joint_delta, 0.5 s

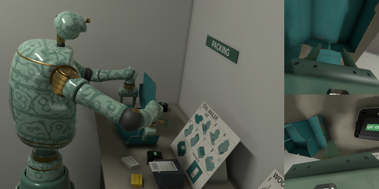R joints 77 47 -89 101 107 -69 74, 474 -148 75, 3 40 -91, -7 -91 -41, 0. L joints 53 35 -46 96 105 -133 -2, 494 234 85, -1 0 -100, -100 6 1, 66. Torso joints 327. Base. Camera -111 -1577 869, 34 88 -34, 94 -32 10

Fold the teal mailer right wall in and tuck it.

R524422523498507521560530 L490496506496484510487499 B500500500
